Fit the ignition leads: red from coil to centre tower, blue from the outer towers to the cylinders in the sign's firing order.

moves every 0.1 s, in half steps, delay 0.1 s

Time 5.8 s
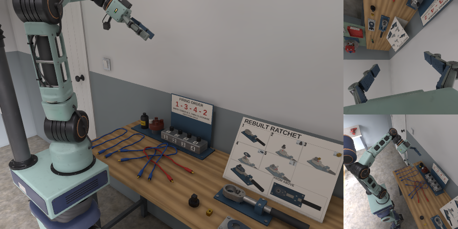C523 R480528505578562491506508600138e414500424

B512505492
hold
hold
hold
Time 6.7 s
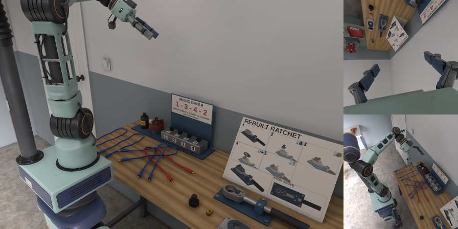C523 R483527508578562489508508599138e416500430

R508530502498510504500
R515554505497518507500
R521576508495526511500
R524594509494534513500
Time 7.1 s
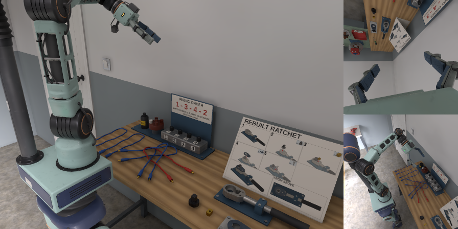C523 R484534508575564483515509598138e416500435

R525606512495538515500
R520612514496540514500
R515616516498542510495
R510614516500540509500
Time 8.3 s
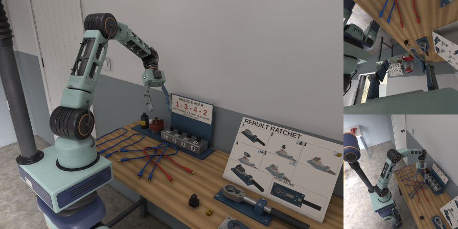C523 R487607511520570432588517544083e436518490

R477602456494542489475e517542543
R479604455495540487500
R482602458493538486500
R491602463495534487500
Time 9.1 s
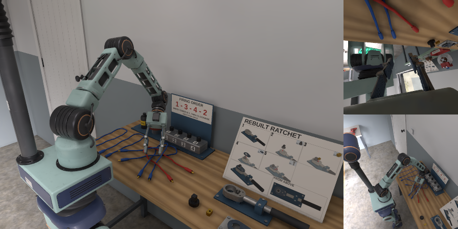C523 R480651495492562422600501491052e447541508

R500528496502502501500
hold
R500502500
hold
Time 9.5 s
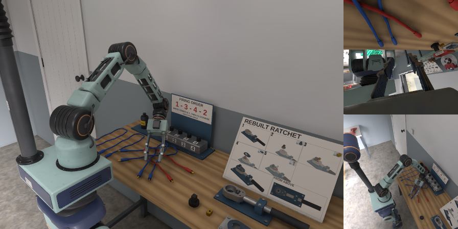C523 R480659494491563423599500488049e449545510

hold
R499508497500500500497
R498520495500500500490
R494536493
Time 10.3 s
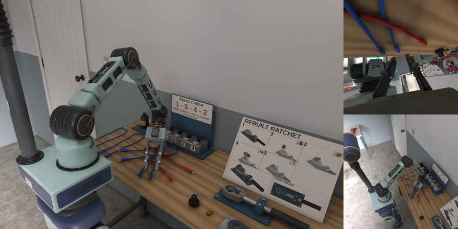C523 R479670492491564423599500488034e450551513

R500530500
R500524500
R500518500
R500510500
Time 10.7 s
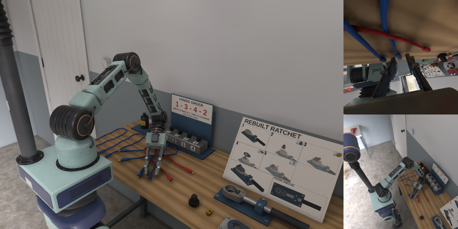C523 R478676491491564423599500488034e452556515

hold
R500500500
R500500500500500500466
hold
hold
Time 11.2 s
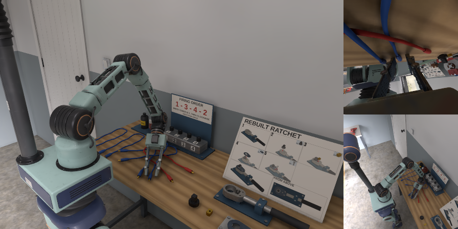C523 R478677491491564424599500488032e452557515

hold
hold
hold
hold
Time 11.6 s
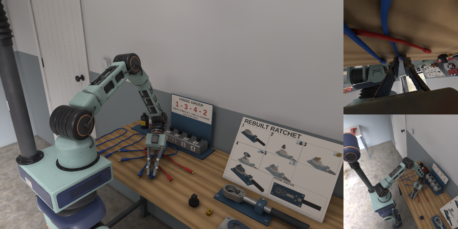C523 R478677491491564424599500488014e452557515

hold
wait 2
R500494500
R500486500
R500470504
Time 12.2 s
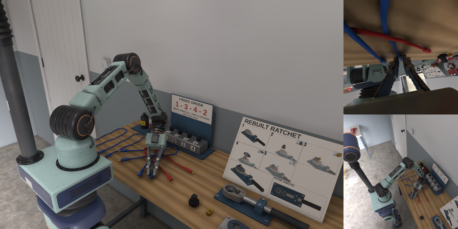C523 R478676491491564424599500488014e452557515

R503454508
R503434517503500499500
R505418527508500497500
R509406537515500496500
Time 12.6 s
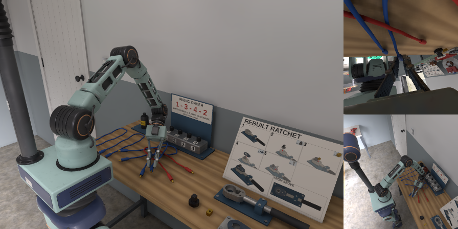C523 R479665494492566425599499488014e450549512

R510402544518498495500
R511398552521498492500e464422450
R511396556527498490500
R511396556527498490500
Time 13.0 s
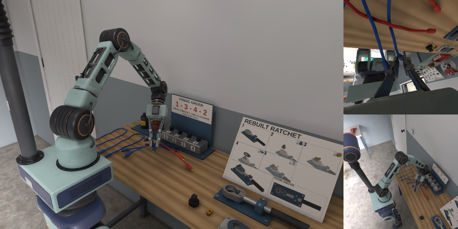C523 R481642505496577436599496489014e444531502

R513396557526498492500
R513398557526498492500
R512396554527498490500
R510394549527498490500
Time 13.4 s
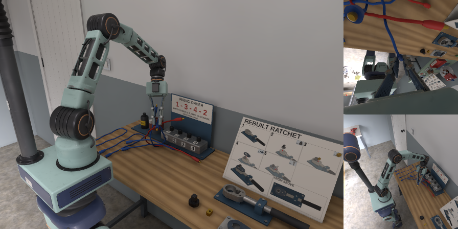C523 R484619517503588453599492490014e437518488

R510390544526498492500
R510388540526496492500
R509388533524498491500
R506388529523498493500
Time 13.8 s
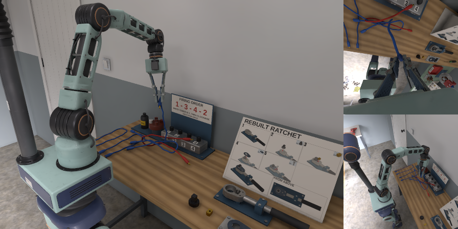C523 R486595526510595472599487490014e433509476

R506386529523498493500
R506386529524498491500
R508384530524498491500
R506386529524498491500
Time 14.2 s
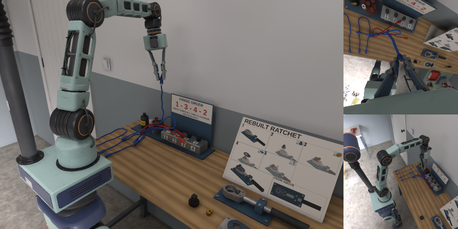C523 R487569533516598489598483489014e429505467

R507390528523498493500
R506398525521498492500
R505416522519498493500
R504442515513498495500
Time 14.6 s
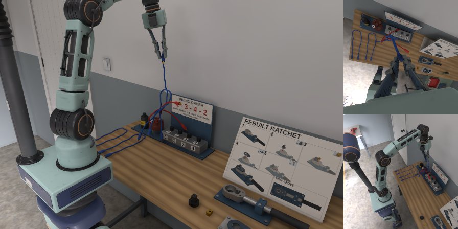C523 R488546538521598505597480487014e429504464

R502466510508500497500
R502484505504500500500
hold
hold
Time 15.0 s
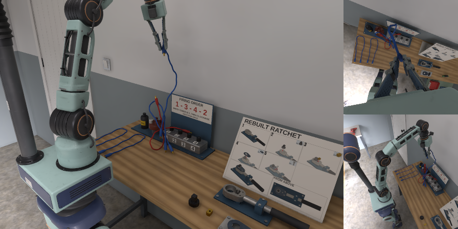C523 R489539540523597511597479487014e429504464

hold
hold
hold
hold
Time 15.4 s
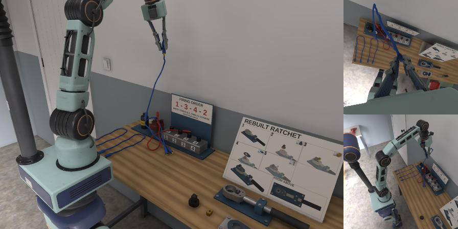C523 R489539540523597511597479487014e429504464

hold
hold
hold
hold
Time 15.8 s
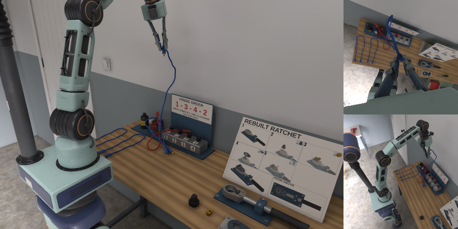C523 R489539540523597510597479487014e429504464

hold
hold
hold
hold
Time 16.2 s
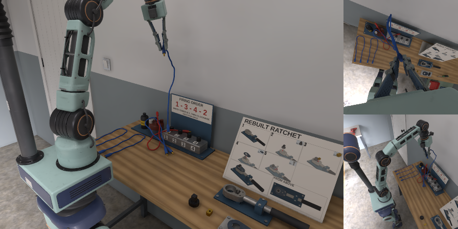C523 R489539540523597510597479487014e429504464

hold
hold
hold
hold
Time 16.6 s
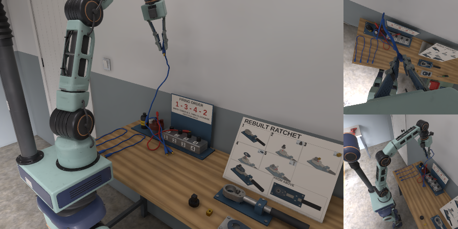C523 R489539540523597510597479487014e429504464

hold
hold
hold
hold
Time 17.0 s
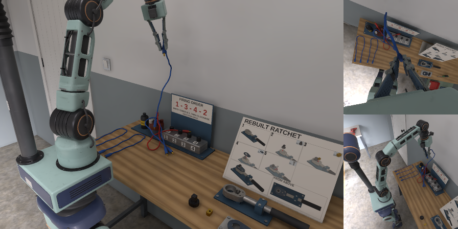C523 R489539540523597511597479487014e429504464

hold
hold
hold
hold
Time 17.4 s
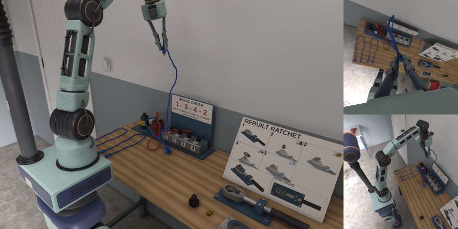C523 R489539540523597510597479487014e429504464

hold
hold
hold
hold
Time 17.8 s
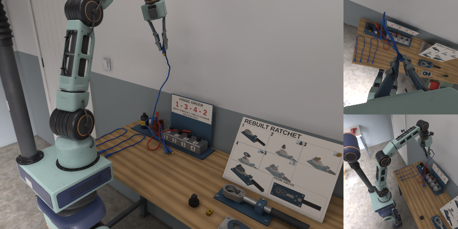C523 R489539540523597510597479487014e429504464

hold
hold
hold
hold
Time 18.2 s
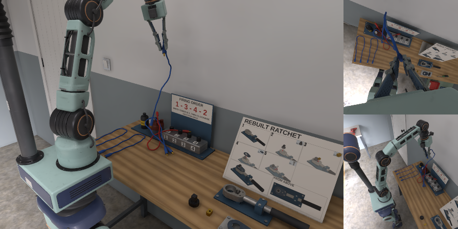C523 R489539540523597511597479487014e429504464

hold
hold
hold
hold
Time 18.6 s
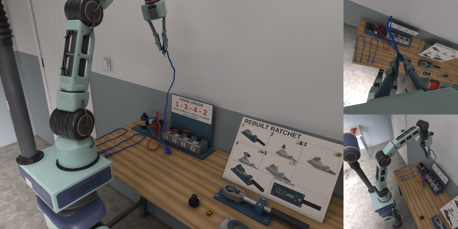C523 R489539540523597510597479487014e429504464

hold
hold
hold
hold
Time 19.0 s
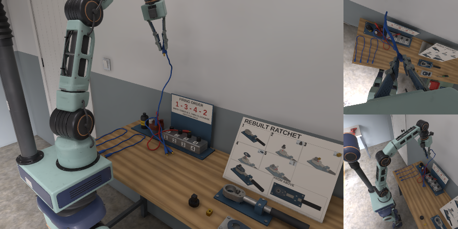C523 R489539540523597510597479487014e429504464

hold
hold
hold
hold
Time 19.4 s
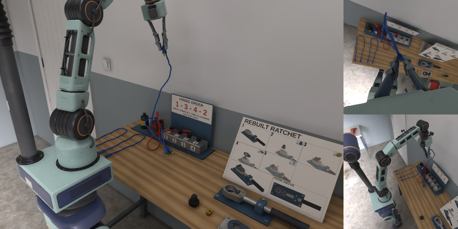C523 R489539540523597510597479487014e429504464

hold
hold
hold
hold
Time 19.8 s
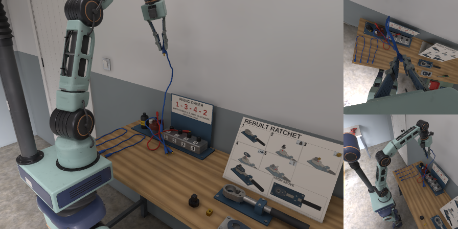C523 R489539540523597510597479487014e429504464

hold
hold
hold
hold
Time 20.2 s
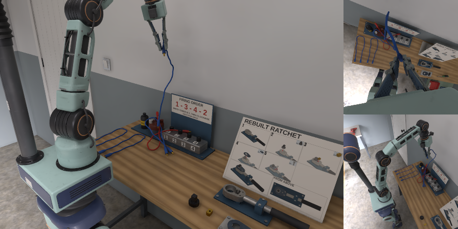C523 R489539540523597510597479487014e429504464

hold
hold
hold
hold
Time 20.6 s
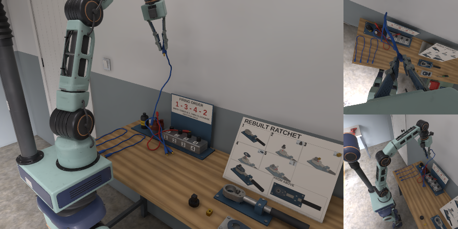C523 R489539540523597510597479487014e429504464

hold
hold
hold
hold
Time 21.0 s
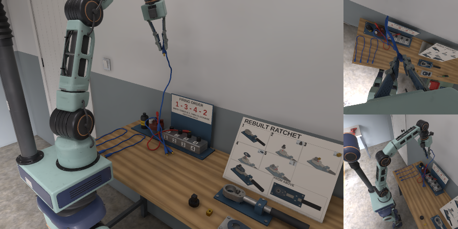C523 R489539540523597510597479487014e429504464

hold
hold
hold
hold
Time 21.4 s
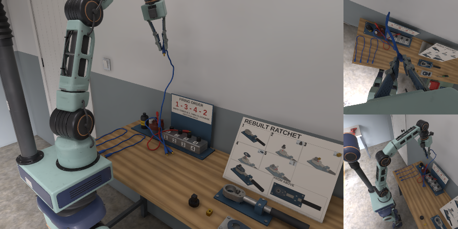C523 R489539540523597510597479487014e429504464

hold
hold
hold
hold
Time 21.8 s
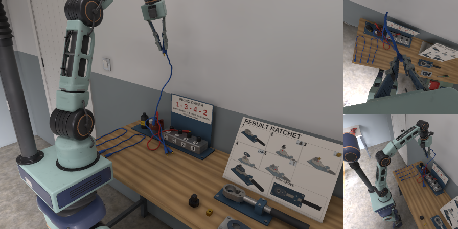C523 R489539540523597510597479487014e429504464

hold
hold
hold
hold
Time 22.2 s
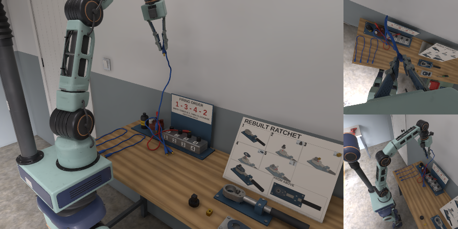C523 R489539540523597510597479487014e429504464

hold
hold
hold
hold
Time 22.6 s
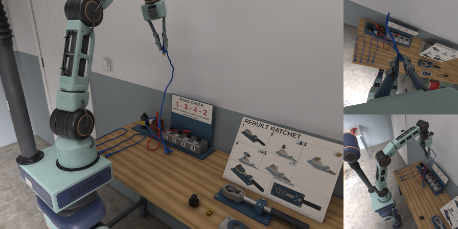C523 R489539540523597510597479487014e429504464

hold
hold
hold
hold
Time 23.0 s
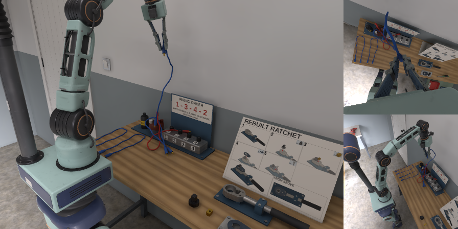C523 R489539540523597510597479487014e429504464

hold
hold
hold
hold
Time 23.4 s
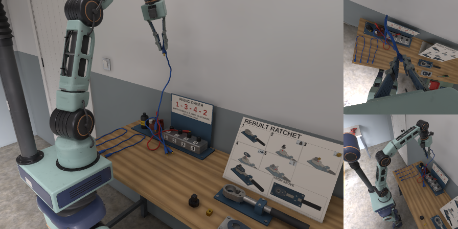C523 R489539540523597510597479487014e429504464

hold
hold
hold
hold
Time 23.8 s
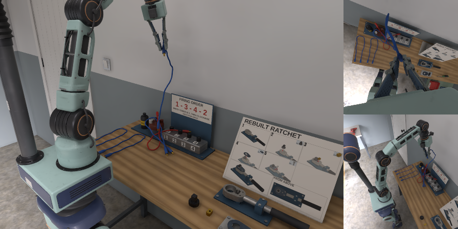C523 R489539540523597510597479487014e429504464

hold
hold
hold
hold
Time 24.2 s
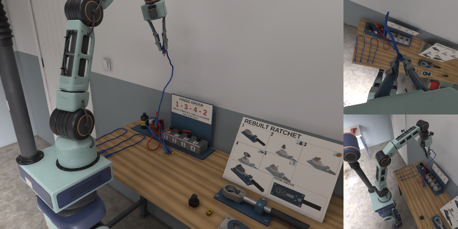C523 R489539540523597510597479487014e429504464

hold
hold
hold
hold
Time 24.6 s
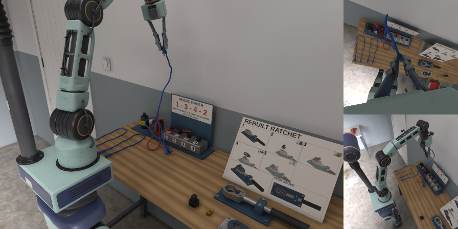C523 R489539540523597510597479487014e429504464

hold
hold
hold
hold
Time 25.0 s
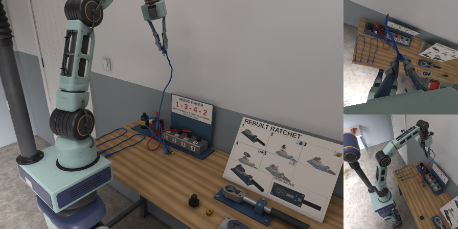C523 R489539540523597510597479487014e429504464

hold
hold
hold
hold
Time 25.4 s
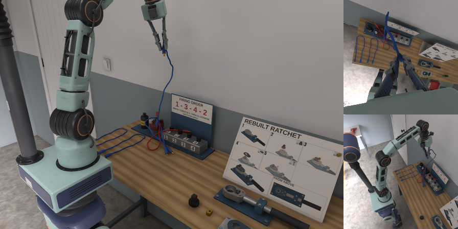C523 R489539540523597510597479487014e429504464

hold
hold
hold
hold
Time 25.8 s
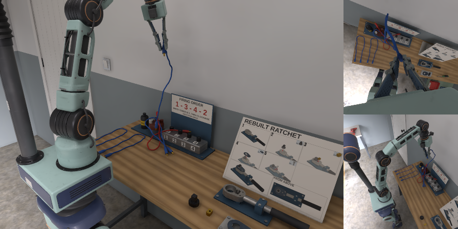C523 R489539540523597510597479487014e429504464

hold
hold
hold
hold
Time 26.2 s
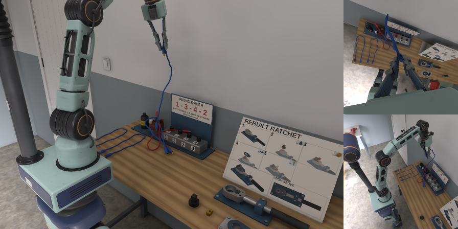C523 R489539540523597510597479487014e429504464

hold
hold
hold
hold
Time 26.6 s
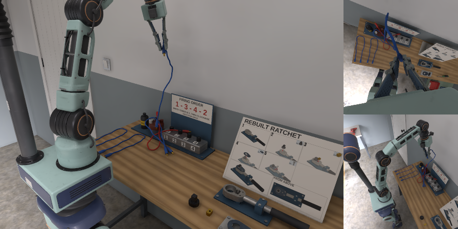C523 R489539540523597510597479487014e429504464

R507500490500498500500
R516502476499494502500
R530504455499490506500
R545506437498486510500
